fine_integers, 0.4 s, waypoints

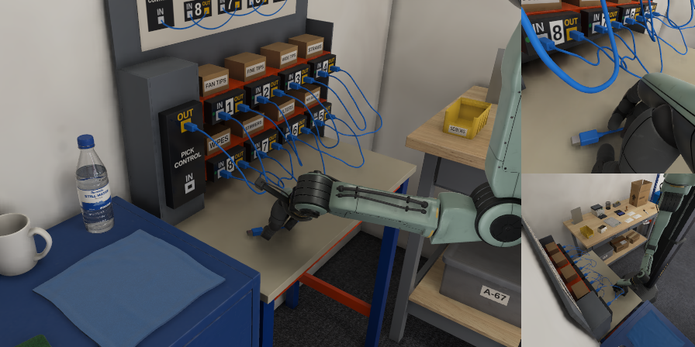R 504 134 28, 42 22 -88, 46 -89 0, 12, tips 22 35 129, 23 78 131, 8 52 90, -14 48 80. Base. Camera -176 830 714, 63 -61 -48, -69 -72 2
50351,13401,2790,-28578,-7051,-7165,1167,2201,3463,12879,2314,7843,13083,802,5237,8999,-1361,4834,7982,0,0,0

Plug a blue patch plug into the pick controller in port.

50691,14009,2861,-28468,-6874,-7485,1146,2210,3422,12896,2303,7834,13080,801,5240,9012,-1365,4843,7935,-1,0,-1
